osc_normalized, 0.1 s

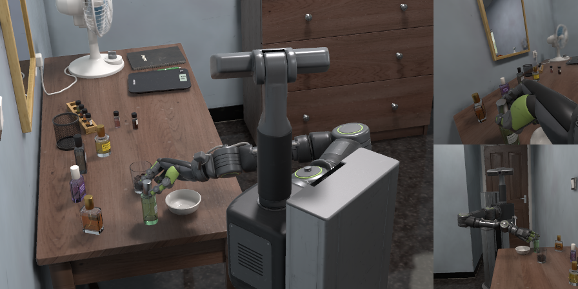R 515 -80 104, 28 80 -53, 96 -24 14, 21, tips 16 28 113, 26 67 113, 7 64 115, -12 46 64, -26 43 58. Camera -669 914 1089, 60 -63 -49, -74 -67 -4

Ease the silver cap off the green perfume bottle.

[0.000, 0.000, 0.000, 0.000, 0.000, 0.000, 0.88, 0.006, 0.027, -0.003, -0.001, -0.010, 0.002, 0.000, -0.010, 0.003, 0.000, 0.000, -0.013, 0.000, 0.000, -0.007]
